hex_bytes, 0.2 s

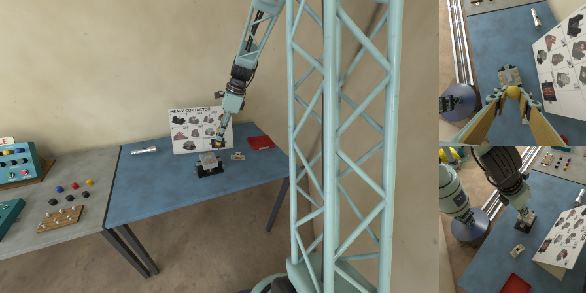R 3 480 722, -27 96 0, 7 3 100, 32. Base. Head -20 38. Camera 725, 0 61 79, 100 0 0

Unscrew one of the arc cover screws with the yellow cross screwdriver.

80E7E68046FF812BA3FFF800800800800800
